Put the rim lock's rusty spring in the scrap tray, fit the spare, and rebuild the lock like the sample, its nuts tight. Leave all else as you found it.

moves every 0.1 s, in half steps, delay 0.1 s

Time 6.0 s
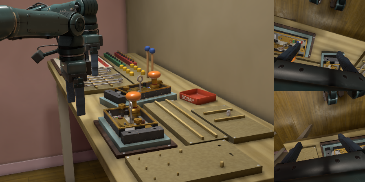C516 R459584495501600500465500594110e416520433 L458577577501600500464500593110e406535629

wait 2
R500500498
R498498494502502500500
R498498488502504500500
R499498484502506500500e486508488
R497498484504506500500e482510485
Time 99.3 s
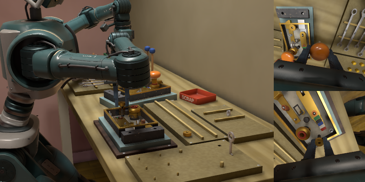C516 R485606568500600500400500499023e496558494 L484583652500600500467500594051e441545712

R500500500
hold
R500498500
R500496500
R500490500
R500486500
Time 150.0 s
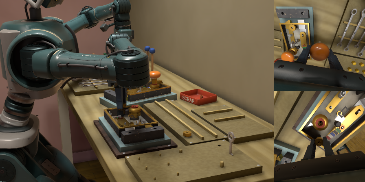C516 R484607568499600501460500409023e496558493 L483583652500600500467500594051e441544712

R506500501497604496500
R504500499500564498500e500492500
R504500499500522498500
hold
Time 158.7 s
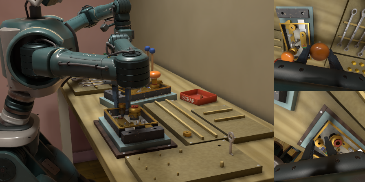C516 R485608568500600500596500474031e496558493 L484583652500600500467500594051e441543712

R500500500500390502500
R500500500500390502500e500496500
R500500500500390502500
R500498500500390502500
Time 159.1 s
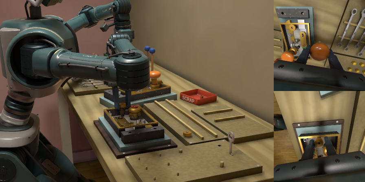C516 R485608568500600500584500554031e496559493 L484583652500600500467500594051e441544712

R500498500500390500500
R500502500500392500500
R500502500500390502500e500498498
R500500500500390502500
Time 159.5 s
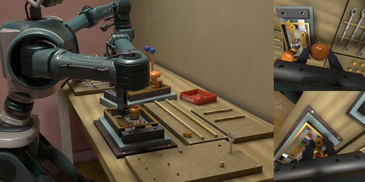C516 R485607568500600500527500596031e496560493 L484583652500600500467500594051e441544712

R500498500500390500500
R500500500500390500500
R500500500498390502500
R500500500498390502500e502496500
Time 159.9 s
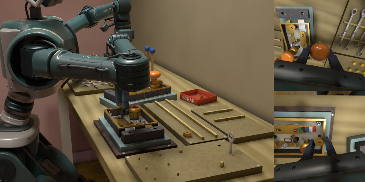C516 R485607568500600500438500579031e496560493 L484583652500600500467500594051e441544712

R500500500500390502500
R500500500500398500500
R500500498500436500500
R500500500500484500482
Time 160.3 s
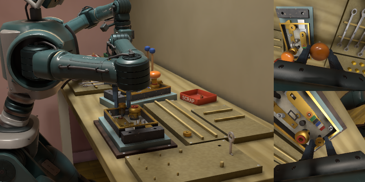C516 R485608568500600500400500510031e496560494 L483583652500600500467500594051e441544712

R500500500500542500500
R500500500500588498500
R502500500500608498500
R502500500500610498500
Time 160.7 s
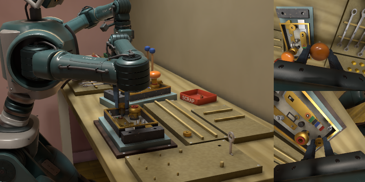C516 R485608567500600500405500533023e496560494 L483583652500600500467500594051e441544712

R502500500500610498500e498492502
R502500500499610496500
R502500500499610496500
R502500502498610498500
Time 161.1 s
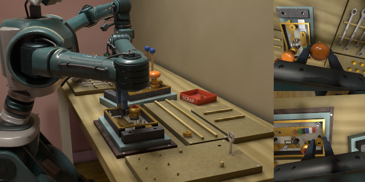C516 R485608567499600500460499592023e496560493 L484583652500600500467500594051e441543712

R500500502498612498500
R502500502497610496500e503494505
R502500502497610496500
R502500502500610498500
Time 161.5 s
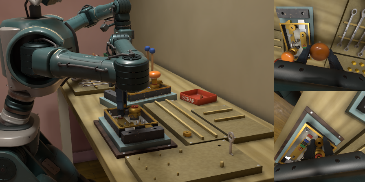C516 R485608567499600501542500591023e496560493 L484583652500600500467500594051e441543712

R500500502500610498500e502494500
R500500502500610498500
R502500502500610498500
R502500502500610498500
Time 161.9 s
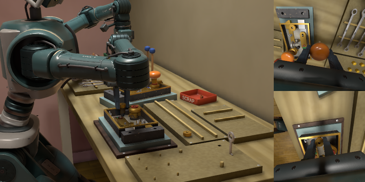C516 R485608567499600500595501530023e496559493 L483583652500600500467500594051e441544712

R502500502500610498500
R502500502499610496500
R502500502497610496500
R502500502497610496500
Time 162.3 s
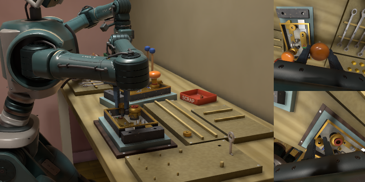C516 R485608567499600501586501450023e496559493 L483583652500600500467500594051e441544712

R502500502499610496500e502488502
R502500502499610496500
R502500502499610496500
R502500502498610498500
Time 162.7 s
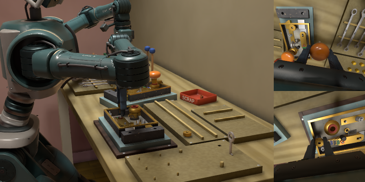C516 R485608567499600501521501402023e496558493 L483583652500600500467500594051e441544712

R502500502498610498500
R502500502498610498500
R502500500498610498500
R502500500498604498500
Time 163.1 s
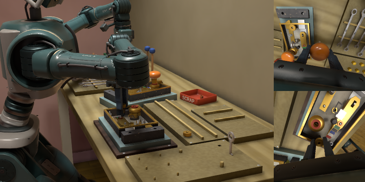C516 R485608568500600501442500419023e496558493 L483583652500600500467500594051e441544712

R502500500498566498500
hold
hold
hold
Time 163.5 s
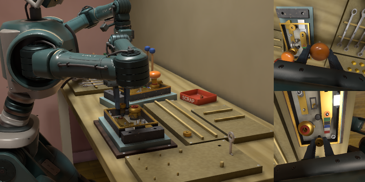C516 R485608568500600501410500457023e496558493 L483583652500600500467500594051e441544712

R502500500498454498510
R502500500498408500508
R500500500498390500500e501496504
R500500500500388500500
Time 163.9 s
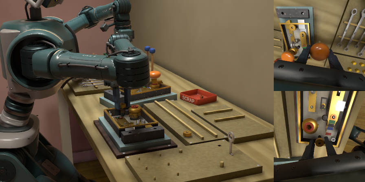C516 R485608568500600500429500429031e496558493 L484583652500600500467500594051e441544712

R500500500500390502500
R498500500500390502500
R498500500500390502500
R500500500500390500500e500498500
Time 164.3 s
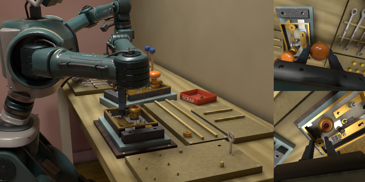C516 R485608568500600500505500400031e496558493 L484583652500600500467500594051e441544712

R500500500500390500500
R500500500500390502500
R500500500500390502500
R500500500500390500500
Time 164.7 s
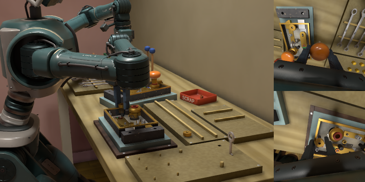C516 R485608568500600500577500437031e496559493 L484583652500600500467500594051e441543712

R500500500500390500500e500496502
R500500500500390502500
R500500500500390502500
R500500498500390502500
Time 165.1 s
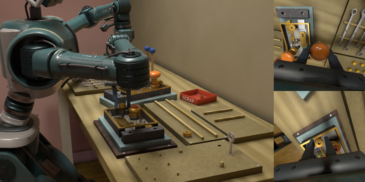C516 R485608568500600500599500515031e496559493 L483583652500600500467500594051e441544712

R500500500500390500500
R500500500500390500500e500496502
R500500500500390502500
R500500500498392502500
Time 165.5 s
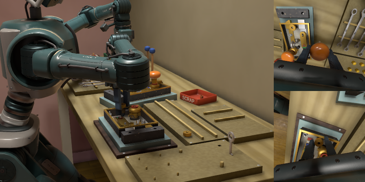C516 R485608568500600500564500577031e496559493 L484583652500600500467500594051e441544712

R500500500500390500500
R500500500500390502500e500498500
R500500498500390502500
R500500500500390500500
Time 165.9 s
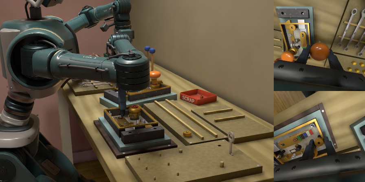C516 R485608568500600500476500597031e496560493 L484583652500600500467500594051e441544712

R500500500500390500500
R500500500500390502500
R500500500498390502500e502496500
R500500500500398500500
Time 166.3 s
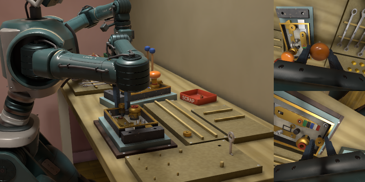C516 R485608568500600500412500547031e496560493 L484583652500600500467500594051e441544712

R500498500500436500500
R500500500500486500482
R500500500500544500500
R500500500500588498500
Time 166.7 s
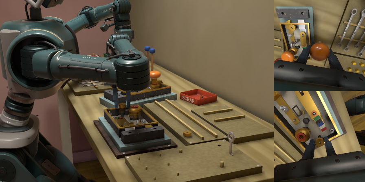C516 R485608567500600500400500501029e496560493 L483583652500600500467500594051e441544712

R502500500500606498500
R502500500500610498500
R502500500500610498500
R502500500500610498500e499492504
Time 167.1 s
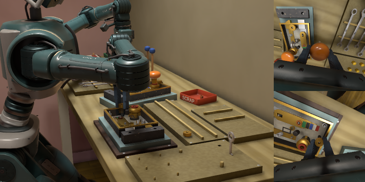C516 R485608567499600500420499561023e496560493 L483583652500600500467500594051e441544712

R502500500499612496500
R502500500497610496500
R502500500498610498500
R500500502498610498500
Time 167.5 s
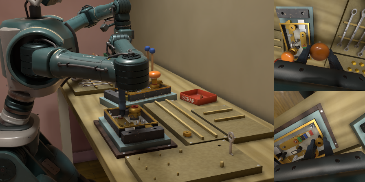C516 R485608567499600501502499600023e496560493 L483583652500600500467500594051e441543712

R500500502498610498500
R500500502498610498500e503492504
R502500502498610498500
R502500502500610498500
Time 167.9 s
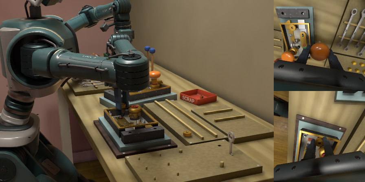C516 R485608567499600501575500566023e496559493 L484583652500600500467500594051e441543712

R502500502500610498500
R502500502500610498500
R502500502500610498500
R502500502497610496500e504492501
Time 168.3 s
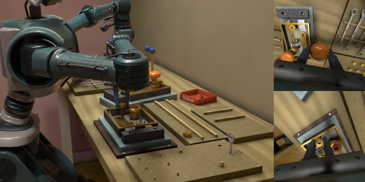C516 R485608567499600501600501499023e496559493 L483583652500600500467500594051e441543712

R502500502497610496500
R502500502499610496500
R502500502499612496500
R502500502499612496500
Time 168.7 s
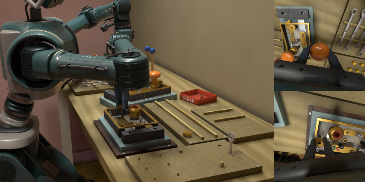C516 R485608567499600501558501419023e496559493 L483583652500600500467500594051e441544712

R502500502498610498500
R502500502498610498500
R502500502497610496500
R502500502497610496500
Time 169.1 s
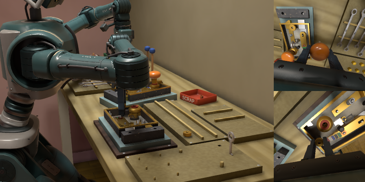C516 R485608567499600501478501402023e496559493 L483583652500600500467500594051e441544712

R502500500498610498500
R502500500500602498500
R502500500500564498500
hold
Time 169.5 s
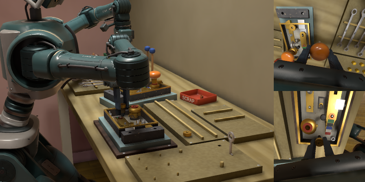C516 R485608568500600500414500448023e496558493 L483583652500600500467500594051e441544712

R502500502500504498500
hold
hold
R502500500500454500510
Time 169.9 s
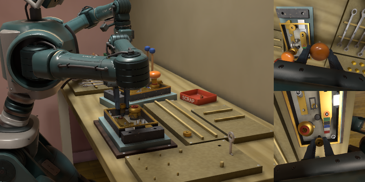C516 R485608568500600500409500458023e496558493 L483583652500600500467500594051e441544712

R502500500500410500508
R500500500500396500500
R498500500500396500500
R500500500500394500500e500498502
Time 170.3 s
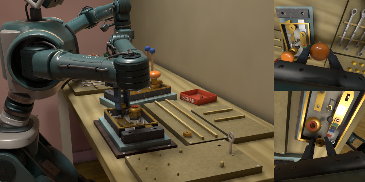C516 R485608568500600500443500418031e496559493 L484583652500600500467500594051e441544712

R500500500500394500500
R500500500500396500500
R500500500500396500500
R500500500500396502500
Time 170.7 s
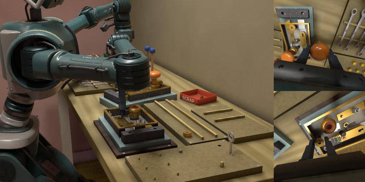C516 R485608568500600500509500400031e496560493 L483583652500600500467500594051e441544712

R500500500500396502500e500498498
R500500500500396500500
R500500500500396500500
R498500500500396502500
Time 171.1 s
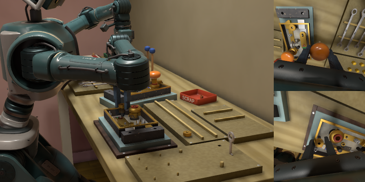C516 R485608568500600500583500444031e496560493 L483583652500600500467500594051e441545712

R500500500500396502500e500498498
R500500500500394500500
R500500500500394500500
R500500500498396502500
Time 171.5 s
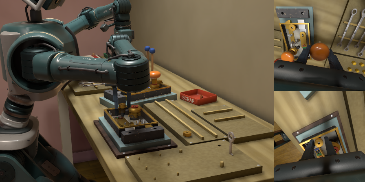C516 R485608568500600500598500520031e496560493 L483583652500600500467500594051e441545712

R500500500498396502500e501496504
R500500500500396502500
R500502500500396502500
R500502498500396502500
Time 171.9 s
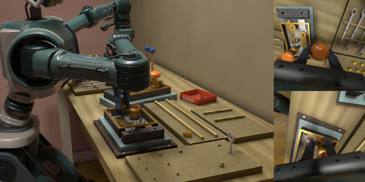C516 R485608568500600500555500584031e496560494 L484583652500600500467500594051e441544712

R498500500500396500500
R498500500500396500500
R500500500500394502500
R502500500500394502500
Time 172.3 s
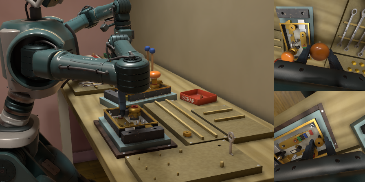C516 R485608568500600500479500598031e496562494 L483583652500600500467500594051e441544712

R500500500500396502500e500496502
R500500500500396500500
R500500500500402500500
R500500500500440500500
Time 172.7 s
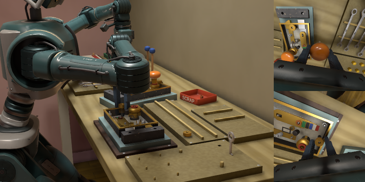C516 R485608568500600500415500553031e496562494 L483583652500600500467500594051e441544712

R500500500500480500500
hold
hold
R500500500500546500482
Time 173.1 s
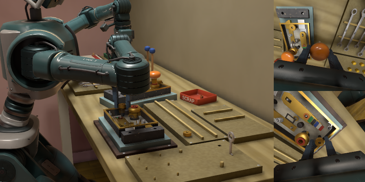C516 R485608568500600500404500529031e496562494 L484583652500600500467500594051e441544712

R500500500500590500500
R500500500500606500500
R500500500500608498500e500492502
R500500500500608498500
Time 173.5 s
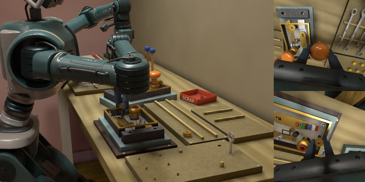C516 R485608568499600500432499574023e496562494 L483583652500600500467500594051e441544712

R500500500500608498500
R500500500498608498500
R500500500498608498500
R500500502498610498500
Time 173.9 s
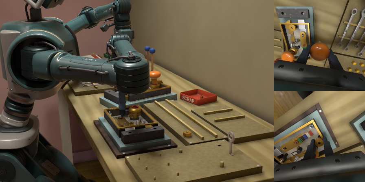C516 R485608567499600501506499600023e496561493 L484583652500600500467500594051e441544712

R500500502498604498500
R500500502498578498500
R500500502498550498500
R500500502500538498500
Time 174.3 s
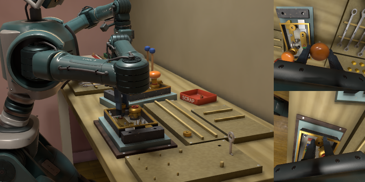C516 R485608567499600501567500574023e496562493 L483583652500600500467500594051e441544712

R500500502500536498500
R500500502500536498500e501492504
R500500502500538498500
R502500502500540500500
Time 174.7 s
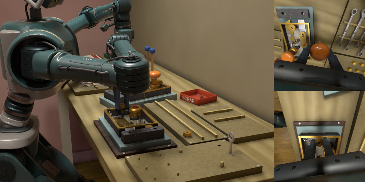C516 R485608567500600501586500551023e496561493 L484583652500600500467500594051e441544712

R502500502500540500500
R502500502500540498500
R502500502500540498500
R502500502500532498500
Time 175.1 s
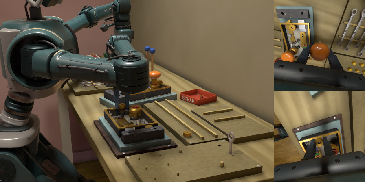C516 R485608567500600501598500521023e496561493 L483583652500600500467500594051e441544712

R502500502500522498500
R502500502500516500500
R502500502500514500500
R502500502500514498500
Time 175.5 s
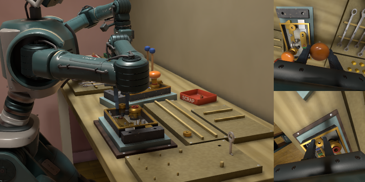C516 R485608567500600501600500503023e496561493 L483583652500600500467500594051e441544712

R502500502500516498500
R502500502500526498500
R502500502500536498500
R502500502500540498500
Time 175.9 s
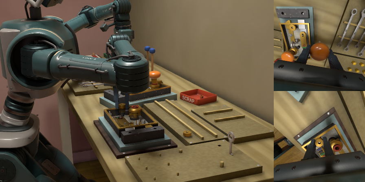C516 R485608567500600501599500489023e496561493 L483583652500600500467500594051e441544712

R502500502500540498500
R502500502500530498500
R502500502500520498500
R502500502500516498500e501492506
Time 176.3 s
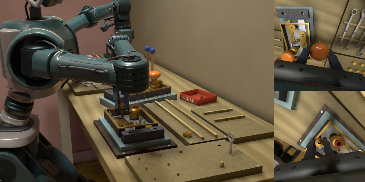C516 R485608567500600501594501465023e496561493 L483583652500600500467500594051e441544712

R502500502500514498500
R502500502500514498500
R502500502500514498500
R502500502500516498500
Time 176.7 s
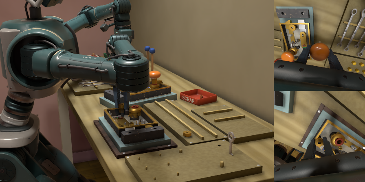C516 R485608567500600500589501455023e496560493 L483583652500600500467500594051e441544712

R502500502500516498500
R502500502500516498500
R502500502500514498500
R502500502500514498500
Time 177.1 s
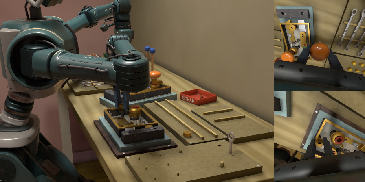C516 R485608567500600500583501445023e496560493 L483583652500600500467500594051e441544712

R502500502500516498500
R502500502500516498500
R500500500500498500500
hold
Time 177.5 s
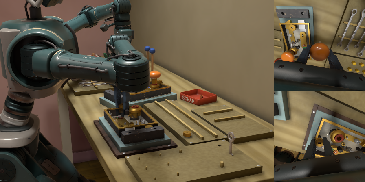C516 R485608567500600500577500437023e496560493 L483583652500600500467500594051e441544712

hold
hold
hold
R500500500500498500511
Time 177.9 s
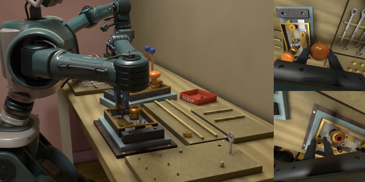C516 R485608567500600500579500439023e496560493 L483583652500600500467500594051e441544712

hold
hold
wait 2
R500498500
R500494500
